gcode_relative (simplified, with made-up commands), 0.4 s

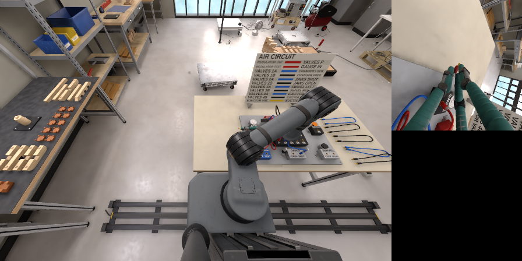R 515 -173 74, 53 46 -72, 6 82 57, 15. Base. Head 0 57. Camera 10 168 841, 54 0 -84, 0 -100 0

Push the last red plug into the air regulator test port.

G91 G1 X0.1 Y-0.6 Z64.0 A0.0 B0.0 C0.0 S0.0
